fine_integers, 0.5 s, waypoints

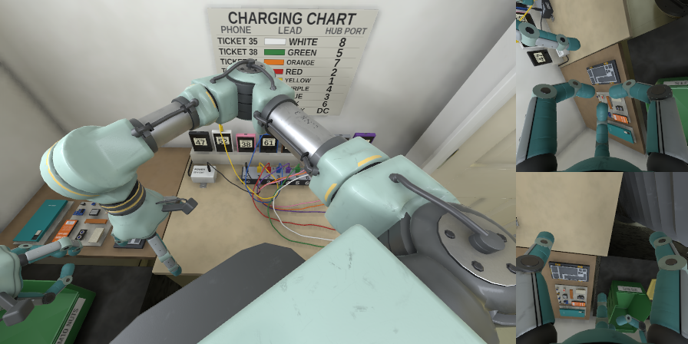R 346 42 175, 0 0 -100, -55 84 0, 142, tips 0 -82 146, 70 41 147, -71 41 147. L 401 204 181, 34 -52 -79, -79 30 -54, 24, tips 0 20 132, 17 -10 133, -18 -10 133. Base. Head -33 50. Camera 90 -39 600, 54 -35 -77, -54 -84 0
34608,4245,17508,8994,-30057,-6,14210,0,-8169,14644,7044,4070,14687,-7053,4076,14660,40126,20370,18076,-15408,25170,-10188,2387,0,1983,13219,1745,-964,13261,-1753,-971,13256,0,0,0,-5748,8727

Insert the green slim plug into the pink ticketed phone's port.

34605,4255,17509,8994,-30057,-4,14210,0,-8256,14611,7116,4103,14656,-7133,4108,14625,40123,20380,18076,-15407,25168,-10194,10247,0,6497,14922,6047,-3438,14899,-6065,-3500,14945,1,27,11,-5738,8727
